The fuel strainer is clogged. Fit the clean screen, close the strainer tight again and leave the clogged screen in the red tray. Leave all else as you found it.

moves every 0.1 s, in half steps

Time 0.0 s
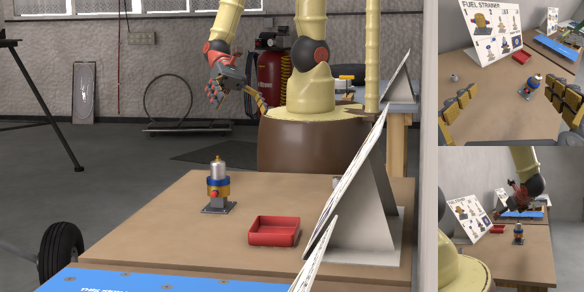C512 R514577746524550417413474459132e541450827

R502498501
R499498494503502502500
R494500484509506504492
R489502467517510507500
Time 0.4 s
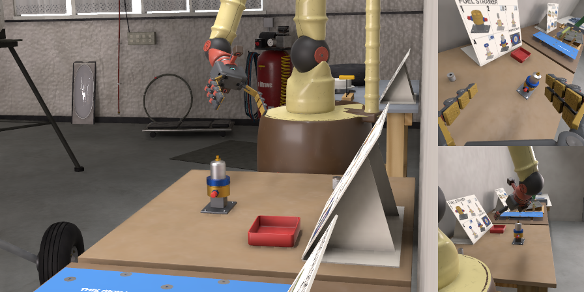C512 R513577744521554418412474460132e542449826

R485506452525514510487
R483506441531518512500
R481504437532520513487
R479504436532520513500
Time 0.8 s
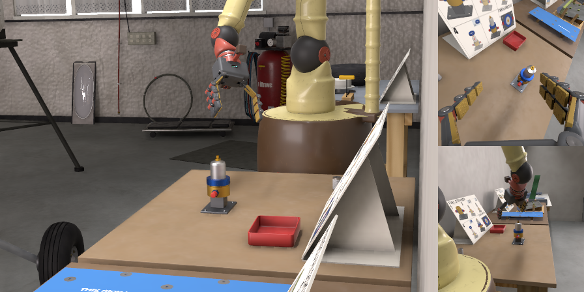C512 R509579732508571430410475465113e549446823

R478504438533520516491
R480506442531518515500
R482502450525516513500
R484502457522514511495
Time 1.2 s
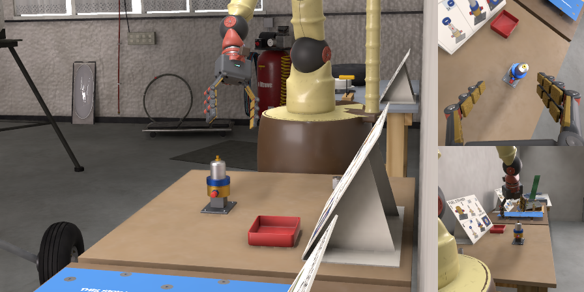C512 R505581720494584446408474470106e551444815

R487502464519512508500
R490502469517510507500
R490500473515510506500
R489500475514510508500
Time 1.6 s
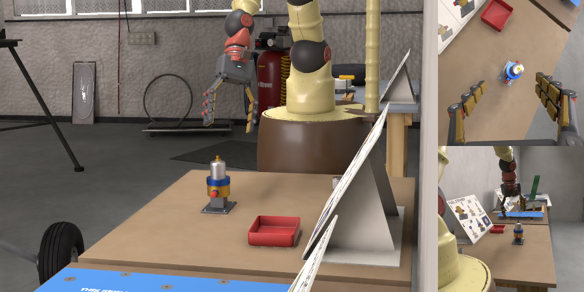C512 R503582713486589457407473473102e550444807

R490500476513508506500
R491500479513508506500
R493500485509506504497
R495498494
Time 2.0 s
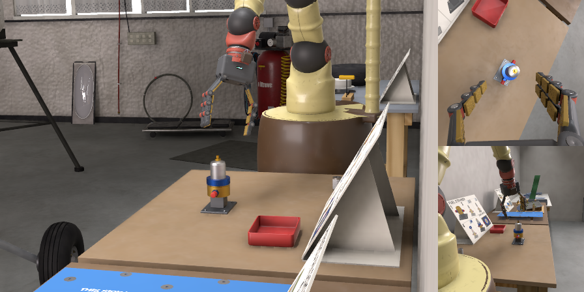C512 R501583709482592465407472475102e550446801

hold
hold
hold
hold
